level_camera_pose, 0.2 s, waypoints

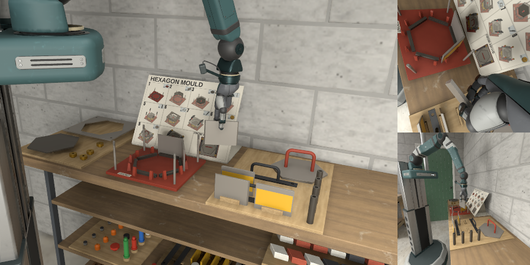R 85 350 982, 6 80 -60, -8 60 80, 0, tips 21 62 112, 24 76 97, 5 77 103. Base. Camera 553, 1 35 94, 100 -3 0
R521587496506580440492560580000t500500500i500500500m500500500 B500500500

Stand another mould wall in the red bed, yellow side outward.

R510587504513580441482560578000t502513489i500498500m500498500
